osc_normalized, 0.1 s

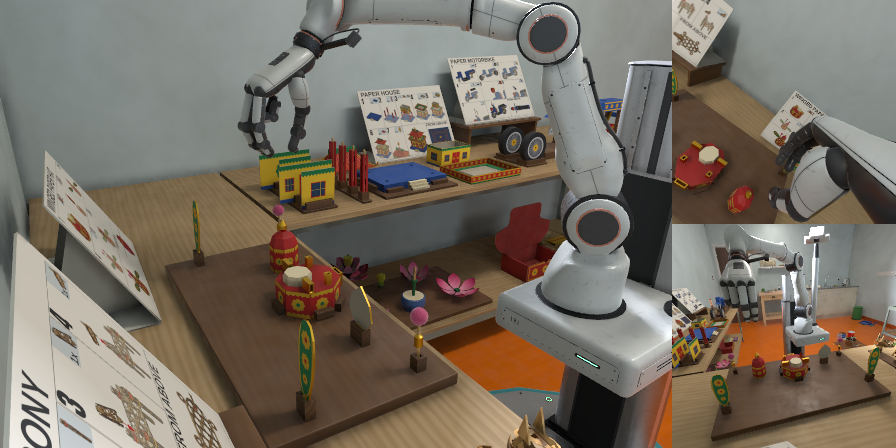R 519 -421 301, 0 0 -100, 100 -6 0, 36, tips 21 38 176, 33 95 178, 9 95 178, -14 57 94, -30 55 85. Base. Camera 985 511 542, -50 -78 -37, -84 54 0

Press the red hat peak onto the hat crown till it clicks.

[0.003, 0.004, -0.056, 0.000, 0.000, 0.000, 0.47, 0.000, 0.000, 0.000, 0.000, 0.000, 0.000, 0.000, 0.000, 0.000, 0.000, 0.000, 0.000, 0.000, 0.000, 0.000, 0.000, 0.000, 0.000]
